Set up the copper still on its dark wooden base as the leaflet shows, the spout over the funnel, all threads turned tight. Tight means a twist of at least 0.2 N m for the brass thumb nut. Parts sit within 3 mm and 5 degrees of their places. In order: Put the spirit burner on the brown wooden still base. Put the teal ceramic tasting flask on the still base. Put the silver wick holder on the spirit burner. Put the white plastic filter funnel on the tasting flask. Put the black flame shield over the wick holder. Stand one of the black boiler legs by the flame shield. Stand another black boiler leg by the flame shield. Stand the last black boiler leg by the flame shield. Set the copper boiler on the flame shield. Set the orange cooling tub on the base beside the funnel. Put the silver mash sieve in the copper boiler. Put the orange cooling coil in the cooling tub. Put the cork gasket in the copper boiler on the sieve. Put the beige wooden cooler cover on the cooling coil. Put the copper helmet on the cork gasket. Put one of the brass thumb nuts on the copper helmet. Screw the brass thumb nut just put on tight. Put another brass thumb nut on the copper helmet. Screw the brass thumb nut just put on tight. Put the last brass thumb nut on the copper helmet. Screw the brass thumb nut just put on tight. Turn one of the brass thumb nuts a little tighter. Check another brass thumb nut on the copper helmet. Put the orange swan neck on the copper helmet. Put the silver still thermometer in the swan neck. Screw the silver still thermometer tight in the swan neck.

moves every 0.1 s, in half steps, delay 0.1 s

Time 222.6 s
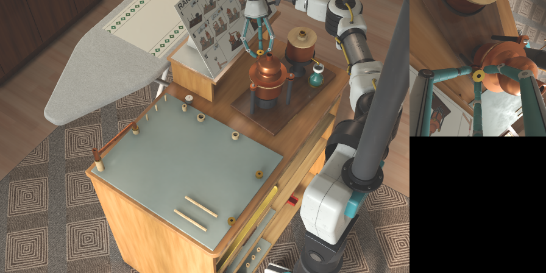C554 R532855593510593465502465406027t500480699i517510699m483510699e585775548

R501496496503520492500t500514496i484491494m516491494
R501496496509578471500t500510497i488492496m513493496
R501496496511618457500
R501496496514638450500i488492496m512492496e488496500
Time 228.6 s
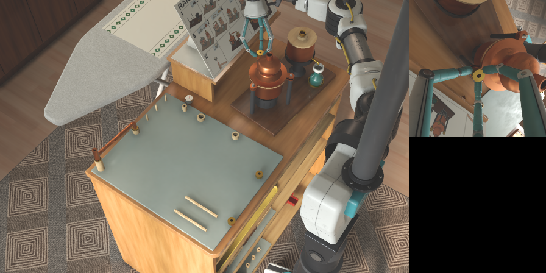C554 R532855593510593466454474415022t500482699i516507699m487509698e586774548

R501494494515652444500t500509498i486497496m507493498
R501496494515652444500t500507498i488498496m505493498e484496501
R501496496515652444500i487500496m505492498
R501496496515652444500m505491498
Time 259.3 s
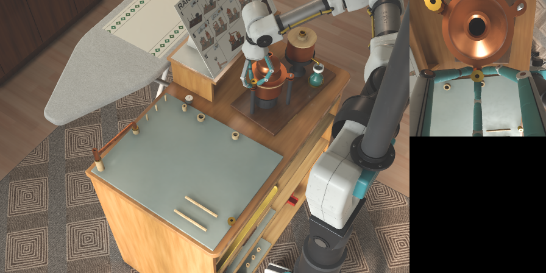C554 R524854559503600503528502404020t500484699i513508699m486508699e606746546

R490498488535534473500e417492509
R491500490539536474500
R491500490540542478500t500511497i487492495m511491496
R495500493538570492500
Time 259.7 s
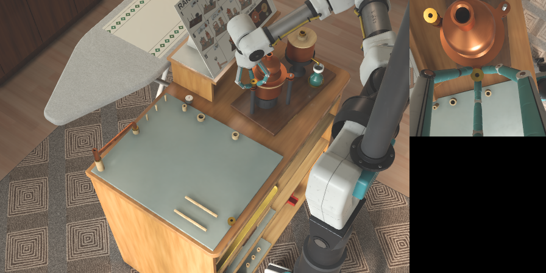C554 R524855559519596520510518402020t500483699i515507699m487508697e593745548

R499498496537600510500
R500498498536624526500t500512495m508490497e488514502
R502498498539638535500
R502498498538642537500
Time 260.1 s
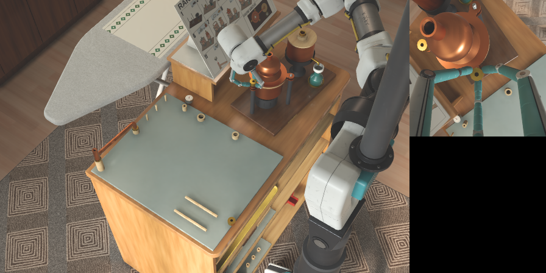C554 R523855559524594525454534418020t500482699i515507699m487508697e589747548

R502498498538644539500
R502498498538644539500e510514500
R502498498538644539500t500513496i488494496
R502498498538644539500
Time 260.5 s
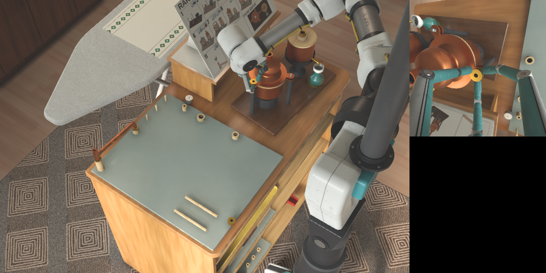C554 R523854559524594525406529482020t500482699i513507698m486508698e590750548

R502498498538646539500i489493497m510489496
R504498499538646539500e508516499
R504500499538646539500
R504500499538644539500m512488494
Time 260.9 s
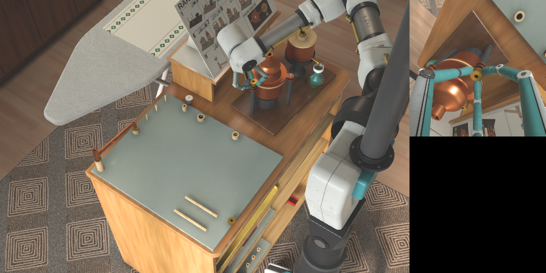C554 R523854559524594525419505558020t500483698i513508698m485508700e591752548

R504500499540644539500e506514499
R504500499540644539500
R503500496538644539500
R503500496538644539500
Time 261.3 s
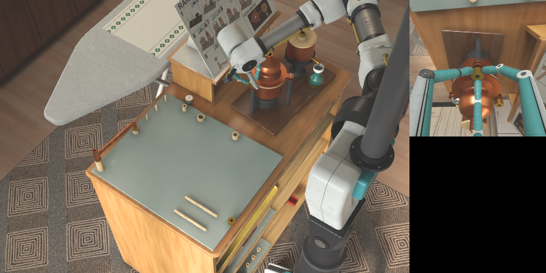C554 R523854559524594526484478596020t500484698i515508699m485509700e592755547

R502502498538644539500t500507498i490494496m509490495e504516499
R502502498538644539500t500502500i496498499m503496499
R502502498536638537500t500499500i500500499m499499500
R502500498528602527500t500498500i500501499m498500500
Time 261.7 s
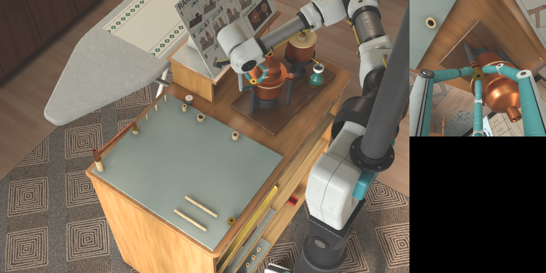C554 R524854559524594525559465573022t500483698i516508700m485510700e593757547

R500500498517560517500t500498500i501501499m497500500
R500498498t500498500i501501500m497501500
Rt500497500i503502500m497502500
hold
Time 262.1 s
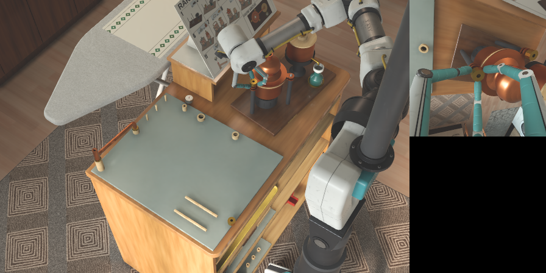C554 R524855559524594526578465552028t500480698i518510699m482511700e593758547

Rt500498500
R501498496498494498500t500499501i501501500m498501500
R501498496488456488500t500499501i501501500
R499498496478414476500t500499501e496488501
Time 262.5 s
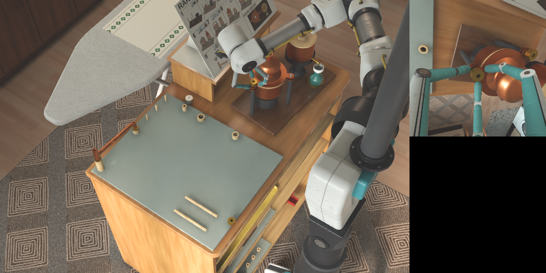C554 R524855559524594526575465557033t500477699i520511699m480512700e593758547

R499498496469380466500t500499501i501501501m499500500
R499496496465364464500t500499501
R501496496462358461500e498480502
R501496496462354461500
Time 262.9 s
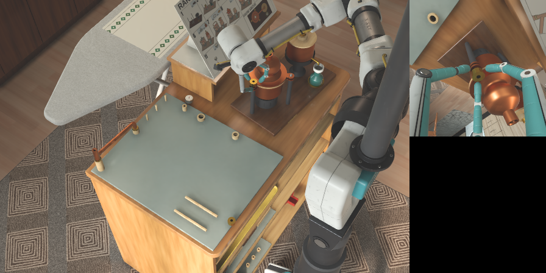C554 R524855559524594526515470594036t500476700i521512700m479512700e592756547

R500498498462354459500
R499498496462354459500e496484501
R499498496462354459500
R501498496462354459500
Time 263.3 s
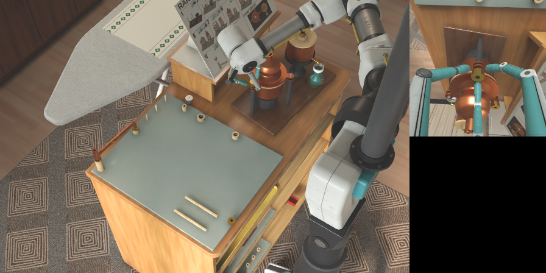C554 R523855559524593526439494579036t500476700i521512700m479512700e591754548

R501498496462354461500e494482501
R500498498462354461500
R500496498460354461500
R500496498462354459500
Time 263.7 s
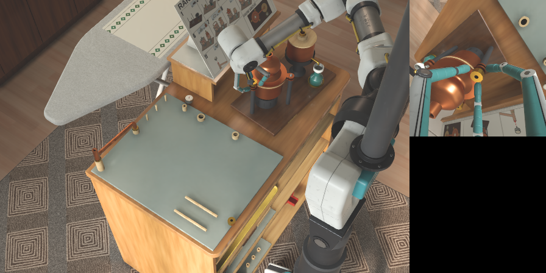C554 R523855559524594526403522511036t500476700i521512700m479512700e590751548

R501498496462354459500e492484501
R501498496462354459500
R499496496462354459500
R501498496462354459500e492482501
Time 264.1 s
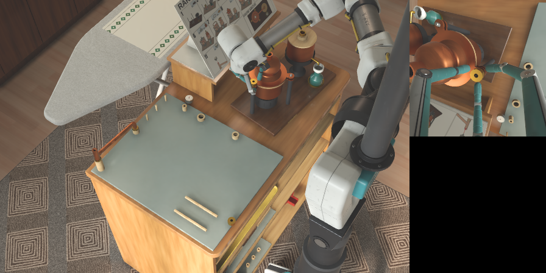C554 R524855559524594525432535436036t500476700i521512700m479512700e589748548

R500496498462354461500
R500498498462354461500
R500496498462354459500e500500502
R501498496462354459500
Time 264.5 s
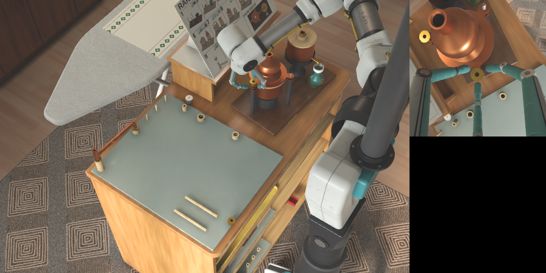C554 R523855559524594525506525403036t500476700i521512700m479512700e588746548

R501498496462354459500
R501498496462354459500t500504500i497498500m503498500
R501496496462354459500t500506500i492495500m507496500
R501496496464362462500t500506500i495497500m509495500e504510501
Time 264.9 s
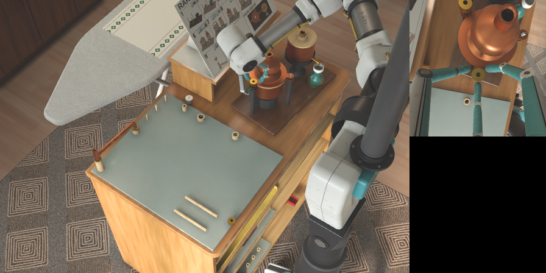C554 R523855559525593526576498435029t500480700i518510700m482511700e587746548

R500496498474400473500t500506500i495497500m505497500
R500498498486452487500t500502499m501499499
R500498498505520507500t500506498i491493497m507497497
R501498496521576520500t500510496i485490494m515493494
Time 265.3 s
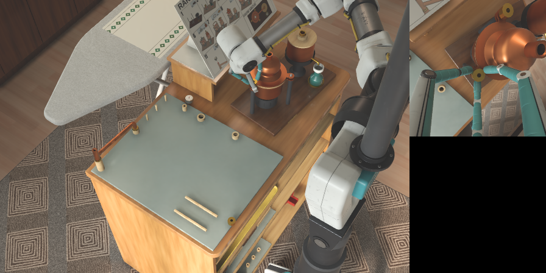C554 R523855559525593526593484468023t500483699i516509701m485508699e588747548

R501498496531614532500t500513496i483490493m517492494
R501496496536634537500t500512496i482492493m515491494e510518500
R501496496538642539500i480494493
R501496496540644539500t500509497i482497494m511491496e508514499
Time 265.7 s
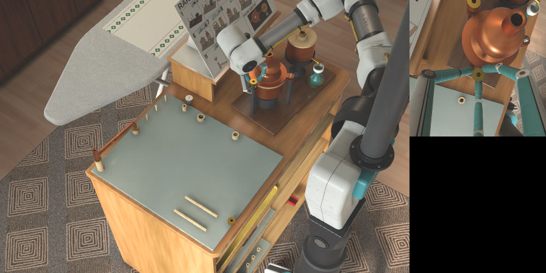C554 R523855559525593526555508417020t500484699i516506700m487509699e589750548

R501496496540646539500t500508497i485499495m508492497
R501496496540646539500i485500495m508491497
R500498498540646541500i486501496e508516499
R498498498542646541500i487501497m509491497
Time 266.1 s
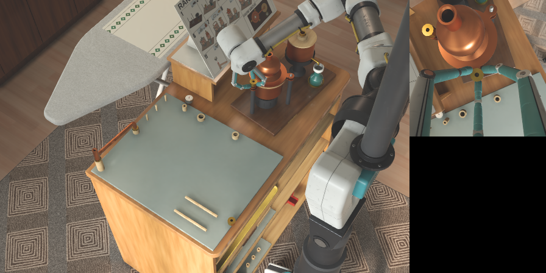C554 R524855559525593525478531408021t500482699i514507698m485509699e590753548

R498496498542648541500
R498496498540648539500t500510497i488499497m511490496
R498496498540648539500t500511497i487498497m513489495e506512499
R498496498540646539500t500512496i486497496m515488494
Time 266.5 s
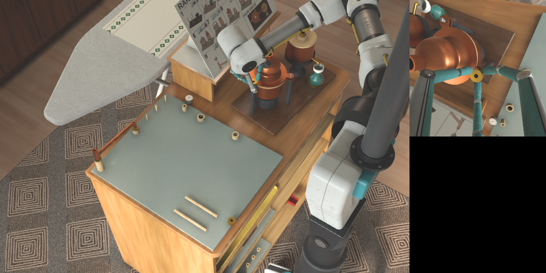C554 R524855559525593525415534460021t500483699i513508698m485508700e591755547

R498496498542646539500t500513496i485496496m516488493
R500498498542646539500
R500496500542648541500t500512496i486497497m517489493e511518498
R500498500540648541500m516490493
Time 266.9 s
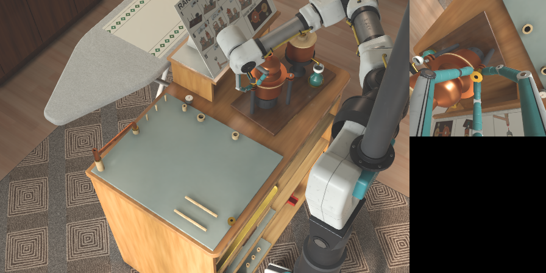C554 R523855558525593525409514539020t500484699i512509698m484508700e592758547

R500498500540648541500
R500498500540646539500e504514499
R500498500542646539500
R502498498542646539500t500507498i489496497m513490494
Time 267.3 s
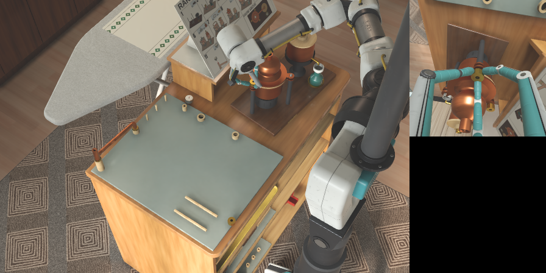C554 R523855558525594525464485592020t500486698i513509699m484510700e593760547

R502498498542648539500t500502500i496499499m504496499
R502498498538640537500t500499500i500500499m499500500e507514497
R502498498530604527500t500498500i500501499m498500500
R502498498t500498500i500502499m498500500
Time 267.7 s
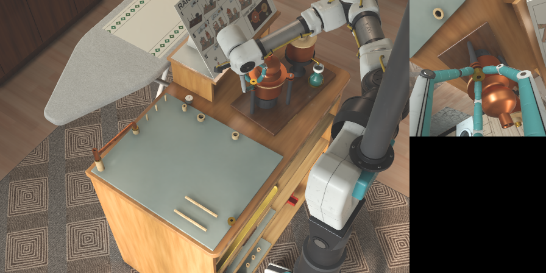C554 R523855559525593525539466586024t500484698i516509699m483510701e594762547

R502498498509526508500t500498500i500502499m497501499
Rt500495501i504502500m495503500
Rt500493501i505502500m496502499
Rt500493501i504501501
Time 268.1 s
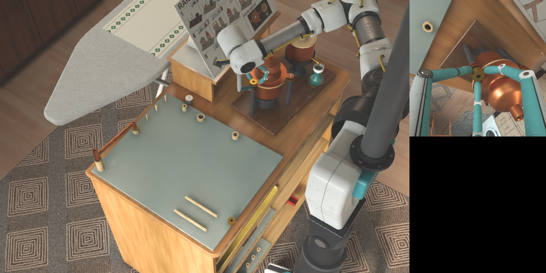C554 R524855559525593526550465579033t500478699i519512699m479512700e594763546

R499498496498492498500t500498501
R499498496488456488500m501500500
R499498496478414476500
R501496496467380466500
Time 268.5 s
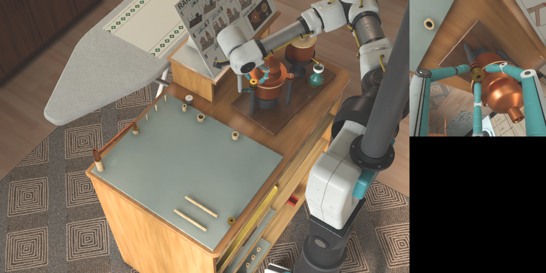C554 R523855559525593526533467588036t500476700i521512699m479512700e594762547

R501498496464364462500i501500500e495480503
R501498496462358461500
R501496496462354461500
R501498496460354461500
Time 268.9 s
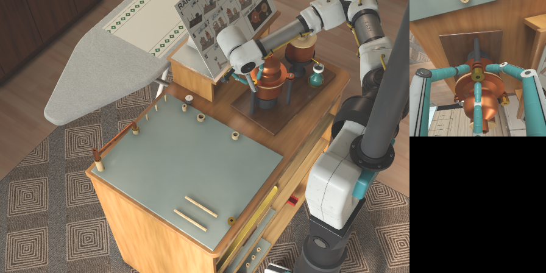C554 R523855559525593526458486590036t500476700i521512700m479512700e593760547

R501498496460354459500e498486502
R500498498460354459500
R498496498460354459500e491478503
R500498498460354459500
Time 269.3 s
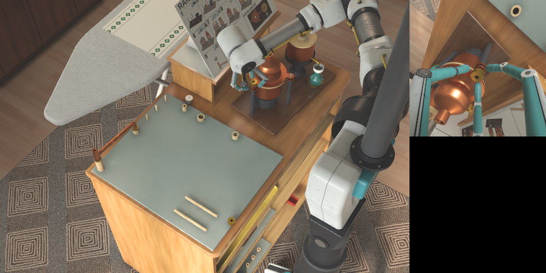C554 R523855559525593526407516533036t500476700i521512700m479512700e592758547

R501496496462354459500
R501498496462354459500
R501496496460354461500e496482501
R501498496460354459500
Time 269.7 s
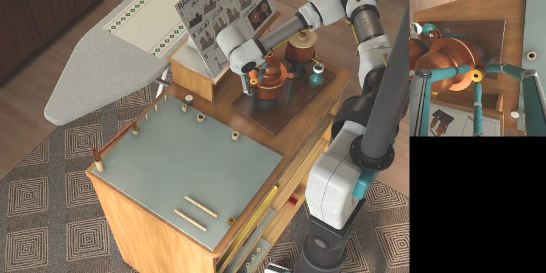C554 R523855559525593526418535454036t500476700i521512700m479512700e591755547

R500496498460354461500
R501498496462354459500
R500496498462354461500e494484501
R501498496462354459500
